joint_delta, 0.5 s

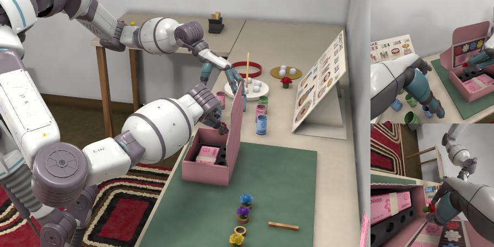R joints 73 37 -68 107 93 -46 -91, 633 81 132, 47 45 -76, -61 78 9, 16, tips 21 33 154, 23 84 155, 8 54 89. L joints 19 51 -5 127 49 -56 35, 593 262 148, 11 -40 -91, -99 6 -15, 119, tips 21 14 152, 30 -130 154, 6 -130 154. Torso joints 483. Base. Camera 872 -1222 900, -23 84 -50, 97 25 -2

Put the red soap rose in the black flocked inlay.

R476470499439514500433498t500501500i500498500m500500500 L499500501500501501500500t500500500i500500500m500500500 B500500500
